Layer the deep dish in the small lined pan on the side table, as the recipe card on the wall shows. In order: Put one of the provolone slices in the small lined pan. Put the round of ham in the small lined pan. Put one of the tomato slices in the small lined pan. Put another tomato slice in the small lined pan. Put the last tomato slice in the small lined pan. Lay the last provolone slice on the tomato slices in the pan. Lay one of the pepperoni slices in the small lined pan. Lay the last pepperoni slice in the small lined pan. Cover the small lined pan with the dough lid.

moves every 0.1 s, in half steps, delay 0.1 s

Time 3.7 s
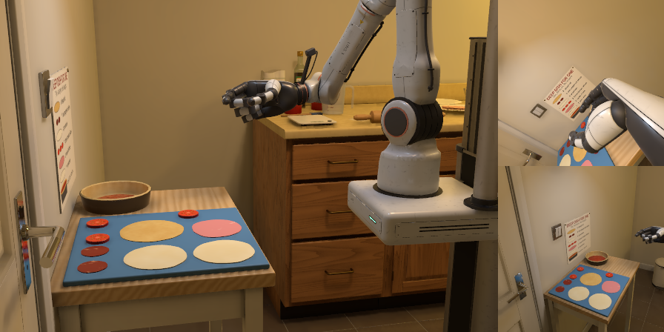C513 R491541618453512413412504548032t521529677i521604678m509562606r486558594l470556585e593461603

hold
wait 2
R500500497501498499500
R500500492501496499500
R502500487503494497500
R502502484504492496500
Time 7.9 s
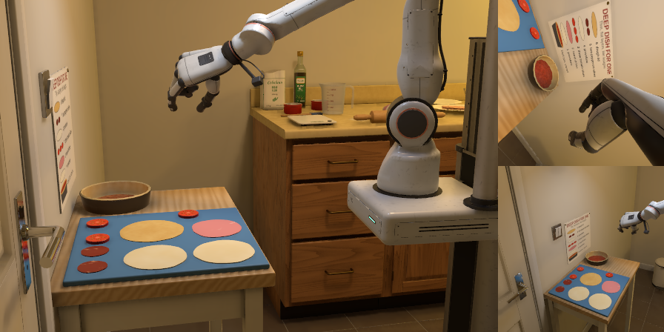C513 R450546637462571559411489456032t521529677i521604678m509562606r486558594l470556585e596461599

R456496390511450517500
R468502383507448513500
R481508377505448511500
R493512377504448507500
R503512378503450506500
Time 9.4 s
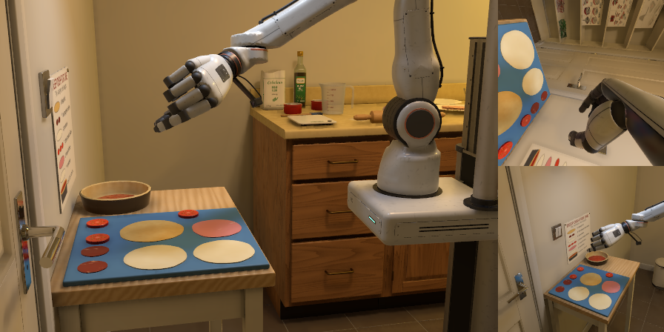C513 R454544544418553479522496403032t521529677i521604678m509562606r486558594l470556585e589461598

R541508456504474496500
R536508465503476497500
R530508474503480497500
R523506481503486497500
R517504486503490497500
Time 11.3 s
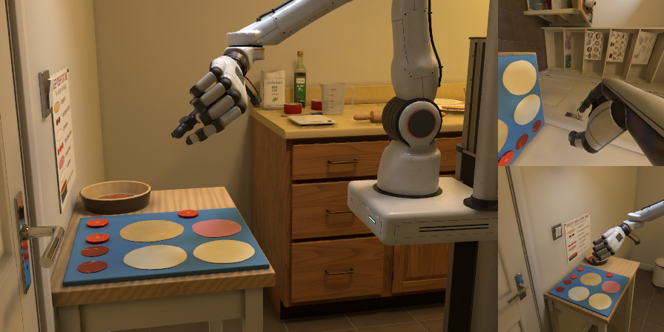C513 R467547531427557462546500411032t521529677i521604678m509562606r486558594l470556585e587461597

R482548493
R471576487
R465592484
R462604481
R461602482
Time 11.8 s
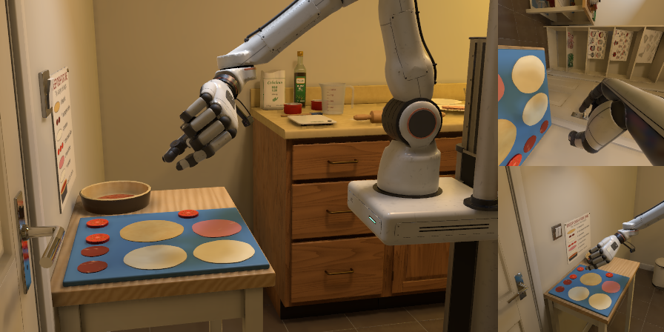C513 R460564528428558462546500411032t521529677i521604678m509562606r486558594l470556585e569465594

R462602484
R465600484
R469596485
R473588487
R485570493
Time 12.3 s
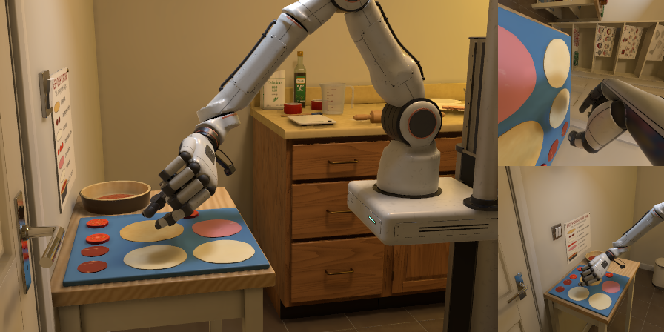C513 R449592523428558462546500411032t521529677i521604678m509562606r486558594l470556585e546477589

R496550498
R501530501
R501522501
R501510501
hold
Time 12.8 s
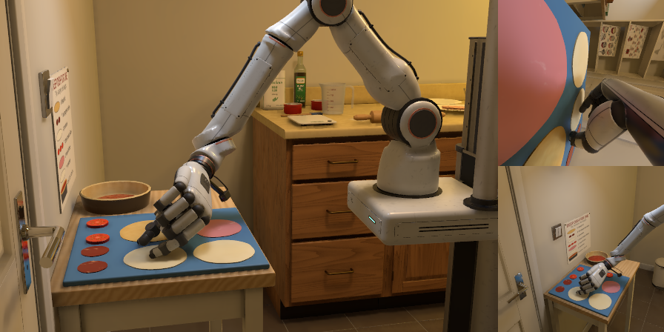C513 R448602522427557462546500411032t520529677i520604678m509562606r486558594l470556585e541481588

Ri501500501
hold
Rt501503500i501498500
Rt501505500i501494500
hold
Rt501505500
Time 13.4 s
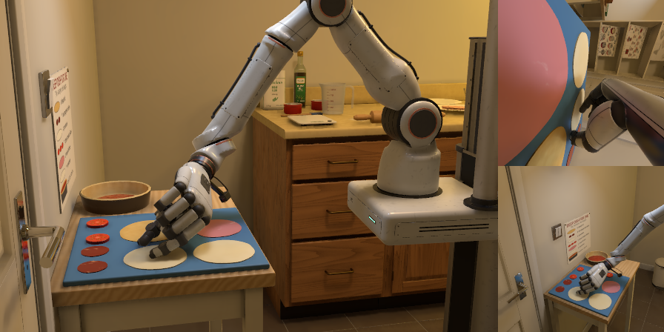C513 R448602522427557461546499411028t520533677i520603678m509561605r486558594l470556585e541481588

Rt501504500i501494500
Rt501504500i501493500
Rt501504500i501498500
Rt501505500
hold
Rt501505500
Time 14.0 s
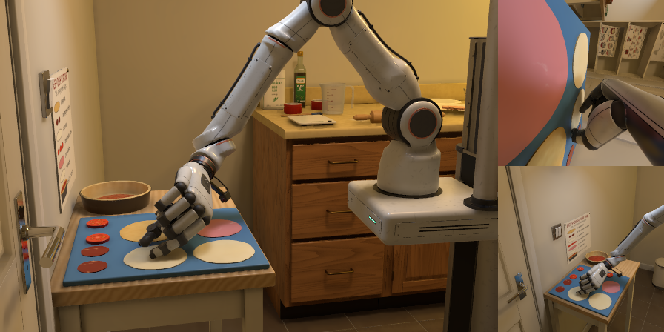C513 R448602522427557461547499411023t520538677i520603678m509561605r486558594l470556585e541481588

Rt501505500
hold
Rt502505500
Rt502505500
hold
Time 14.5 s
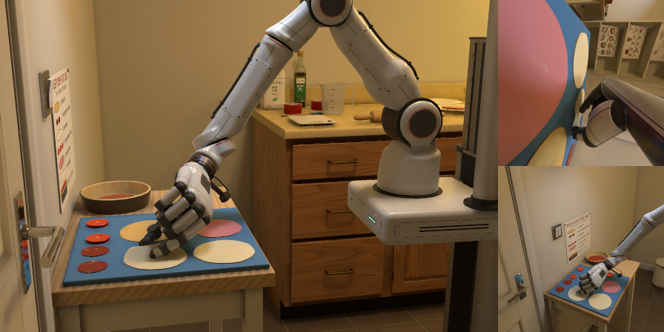C513 R448602522427557461547499411018t520543677i520603678m509561606r486558594l470556585e541481588

Rt501506500
hold
Rt501506500
Rt502506500
Rt502506499
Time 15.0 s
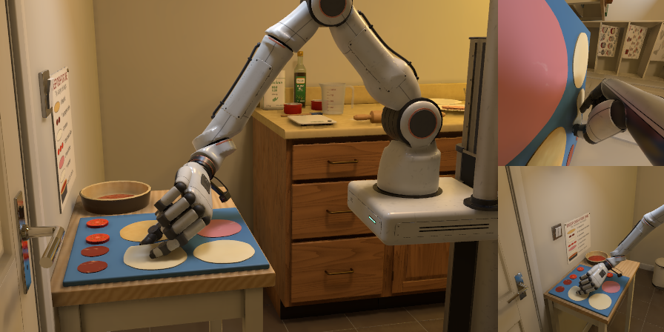C513 R448602522427557461547499411012t520549677i520604678m509562606r486558594l470556585e541481588

Rt502507499
hold
Rt501505500
Rt501504500
Rt501504500
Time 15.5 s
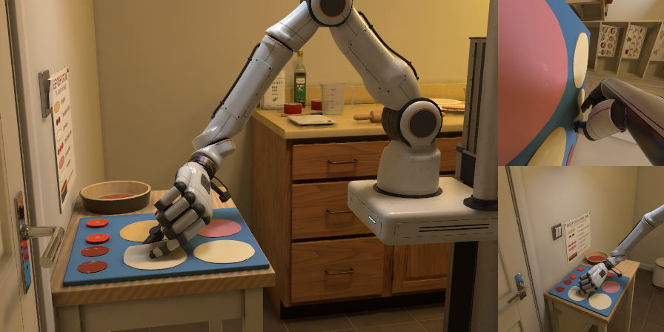C513 R448602522427557461547499411006t520555677i520604678m509562606r486558594l470556585e541481588

Rt501505500
Rt501505500
Rt501506499
Rt502504498i502493499
Rt502509496i502487498m500500497r500500497l500500497
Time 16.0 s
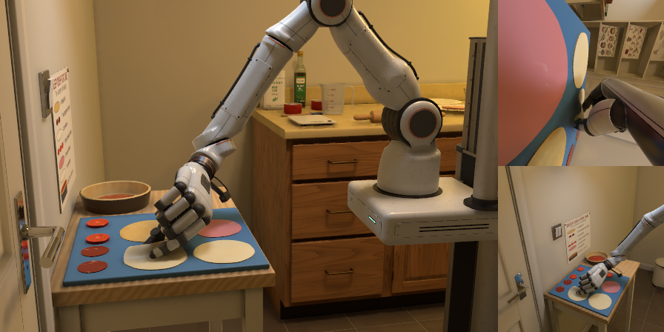C513 R448602522427557461546499411001t520561677i520604678m509562606r486558594l470556585e541481588

Rt502513495i503482497m500499495r500500496l501500496
R500508503t502512496i503482497r500500496
Rm500500495r499500496l501501496
Rm500500495r499500496
R500506506r500500496l501501497
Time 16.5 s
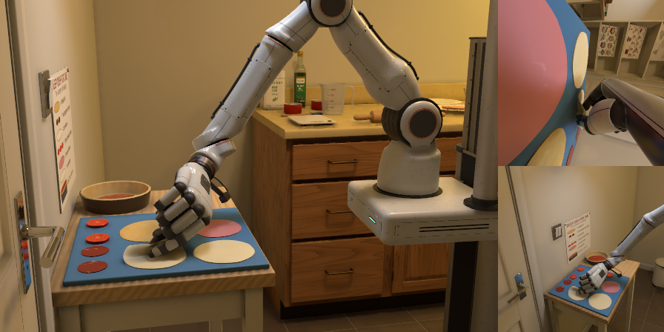C513 R448602522427557461546499411000t522572673i521597677m509561599r486557588l470556580e541481588

Rm500500496r500501496l500501497
R500504506m500500496r500501496l500501497
Rm500500496r500501496l500501497
Rm500501496r500501497l500501497
Ri503488497r499501497l500501497
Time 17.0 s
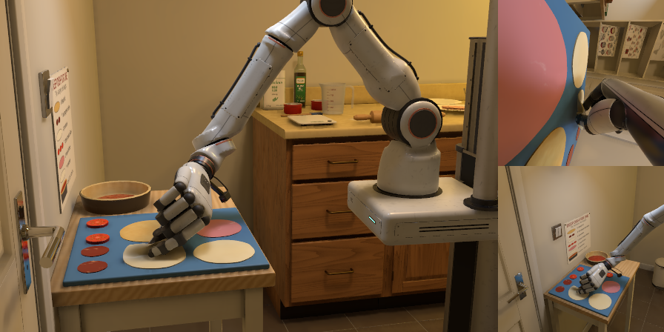C513 R448602522427557461546499411000t522572673i521596677m509561593r486558582l469558575e541481588

Rm500502498r499502498l500501498
Ri502488497m500502498
R501504504r500502499
hold
R501500504
R503490503
R503474500
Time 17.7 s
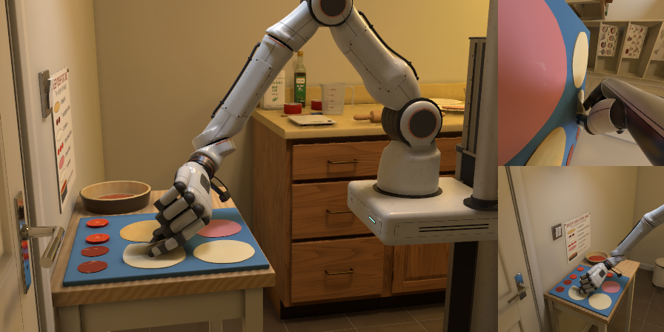C513 R448601522427557462546499411000t522572673i521595677m509564589r486561579l469559572e541481588

R504446496501502501500
R506424492
R507408493500504500500
R503400497
R492408521500504500500
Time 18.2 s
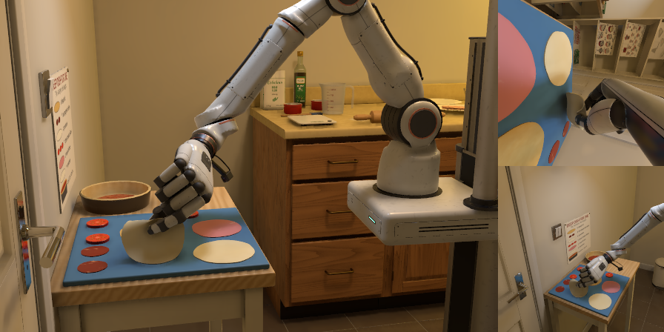C513 R449584521426557464544500410000t523572673i521594677m509564589r486561579l469559572e555472589

R479426550t500505498
R466458577500504500500
R457484591500506500500
R454500597500508500500
R454500597500508500500
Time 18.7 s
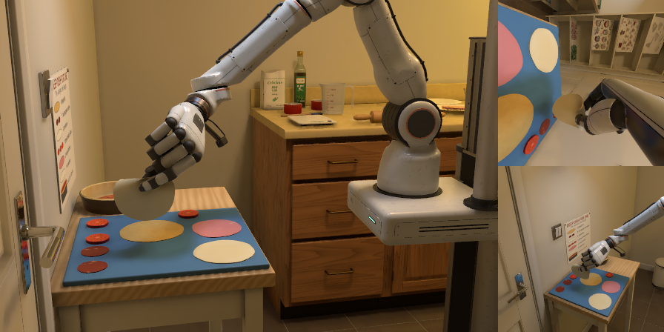C513 R441571538425557467541500409000t522572673i521594677m509564589r486561579l469559572e556470596

R457500597500508500500
R457500597500508500500
R457500594500510500500
R457498594501510501500
R458498595501508501500
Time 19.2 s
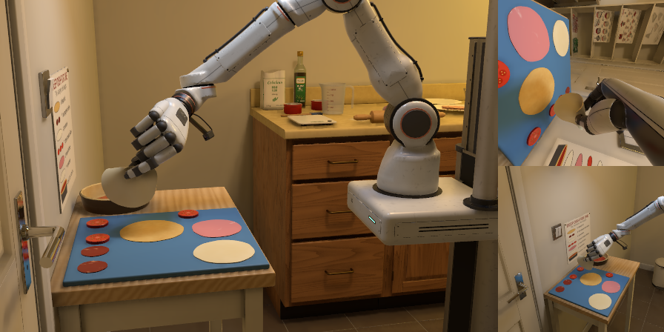C513 R428571563423557472534499406000t522571673i521594677m509564589r486561579l469559572e549475604

R458498593501508501500
R464500578500508500500
R472500563
R481498546501504501500
R488498528
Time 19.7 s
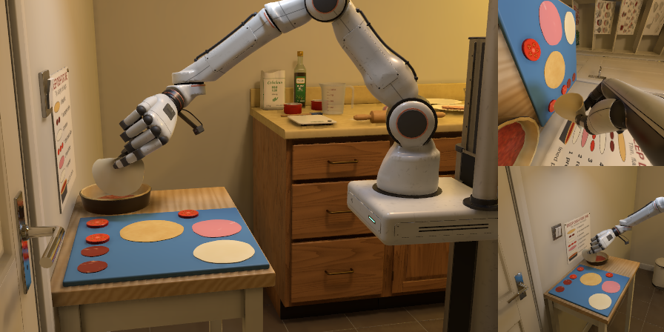C513 R418571585422557475529499404000t522571673i521594677m509564589r486561579l469559572e543480611

R495498513
hold
hold
hold
hold
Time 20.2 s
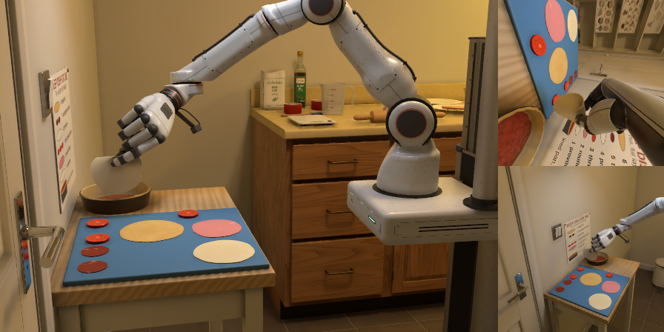C513 R417571588421557477529500404000t522571673i521594677m509564589r486561579l469559572e543480612

hold
hold
R501498499
hold
hold
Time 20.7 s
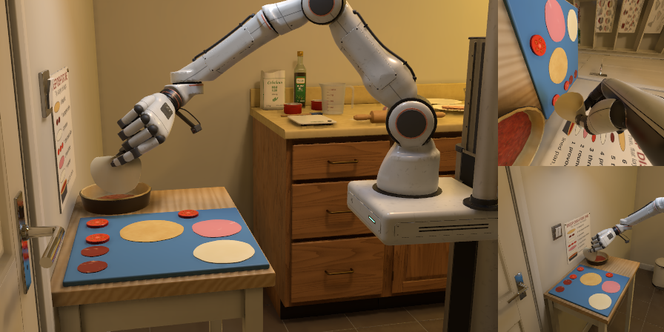C513 R417571587421557477528500404000t522571673i521594677m509564589r486561579l469559572e543480612

hold
hold
hold
hold
hold
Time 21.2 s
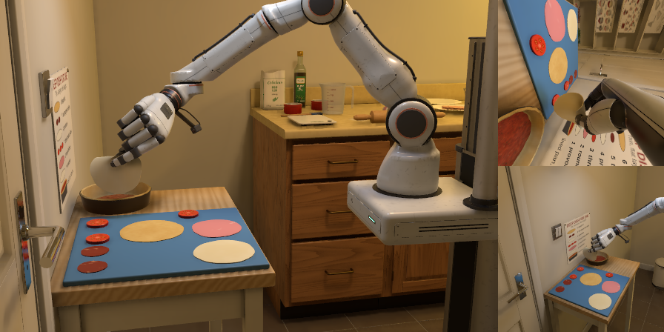C513 R417571587421557477528500404000t522571673i521594677m509564589r486561579l469559572e543480612

hold
hold
hold
hold
hold
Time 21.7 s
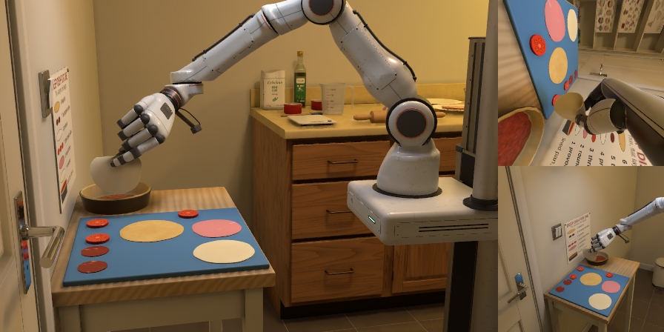C513 R417571587421557477528500404000t522571673i521594677m509564589r486561579l469559572e543480612

hold
hold
hold
hold
hold
